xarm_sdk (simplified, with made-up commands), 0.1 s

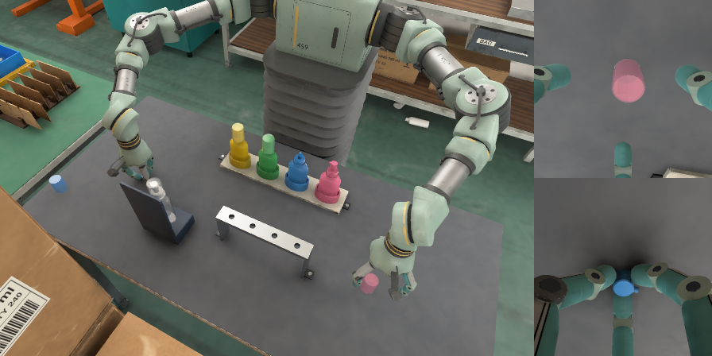R 577 -357 16, 0 -1 -100, -48 -88 1, 17, tips 0 -16 147, 14 8 147, -14 8 147. L 601 379 85, 0 0 -100, 71 -70 0, 97, tips 0 57 146, 49 -28 147, -49 -28 147. Base. Camera 1012 274 861, -56 -26 -79, -44 90 1
right.set_servo_cartesian([576.5, -357.3, 15.9, 179.6, -0.2, -28.6])
right.set_gripper_position(99)
right.move_thumb(0.0, -15.8, 146.8)
right.move_index(14.4, 8.4, 147.1)
right.move_middle(-14.1, 8.1, 146.8)
left.set_servo_cartesian([601.1, 378.8, 85.0, 179.8, 0.0, 45.4])
left.set_gripper_position(582)
left.move_thumb(0.0, 56.6, 146.3)
left.move_index(49.0, -27.9, 146.7)
left.move_middle(-49.2, -28.3, 146.8)
base.move(0.0, 0.0, 0.0)

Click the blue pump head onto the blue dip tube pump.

right.set_servo_cartesian([576.1, -356.5, 17.4, 179.6, -0.2, -28.6])
right.set_gripper_position(0)
right.move_thumb(0.0, -4.8, 141.8)
right.move_index(-0.6, 0.4, 139.1)
right.move_middle(-1.1, 1.1, 139.8)
left.set_servo_cartesian([601.2, 378.8, 84.8, 179.9, 0.0, 45.4])
left.move_thumb(0.0, 56.9, 146.3)
left.move_index(48.7, -27.8, 146.7)
left.move_middle(-49.0, -28.0, 146.8)
base.move(0.0, 0.1, 0.0)
